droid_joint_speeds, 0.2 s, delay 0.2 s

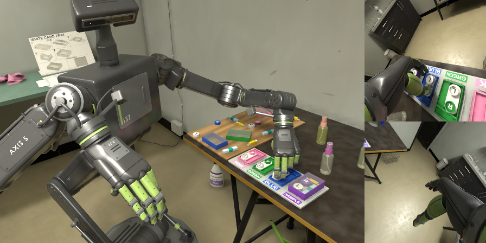R joints 46 75 -12 131 77 -98 43, 381 -328 248, 0 0 -100, 100 0 0, 96, tips 15 -12 123, 21 106 124, 4 106 125, -13 107 122, -28 104 102. L joints 52 38 -45 87 80 -74 -35, 530 158 46, 0 0 -100, -38 93 0, 36, tips 15 -22 125, 23 -72 126, 6 -72 125, -10 -41 64, -22 -40 58. Torso joints 301. Base. Camera 709 -628 620, -51 74 -44, 84 53 -8

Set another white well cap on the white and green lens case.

[0.00, 0.00, 0.00, 0.00, 0.00, 0.00, 0.00, 0.00, 0.000, 0.000, 0.000, 0.000, 0.000, 0.000, 0.000, 0.000, 0.000, 0.000, 0.000, 0.000, 0.000, 0.000, 0.000, -0.11, 0.36, 0.16, 0.40, 0.04, -0.02, 0.32, 0.63, 0.001, 0.006, 0.000, 0.000, 0.000, 0.000, 0.000, 0.000, 0.000, 0.000, 0.001, 0.006, 0.004, 0.000, 0.005, 0.000, 0.000, 0.000, 0.00]
